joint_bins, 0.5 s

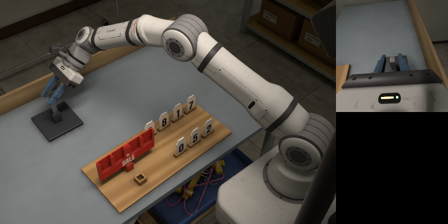R joints -19 60 59 -120 -59 -104, 726 401 945, -2 78 -63, 100 2 -1, 34. Torso joints 495. Base. Camera -251 692 1872, 54 -43 -72, -62 -79 1

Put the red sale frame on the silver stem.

136 95 151 121 116 135 67 128 128 128 128
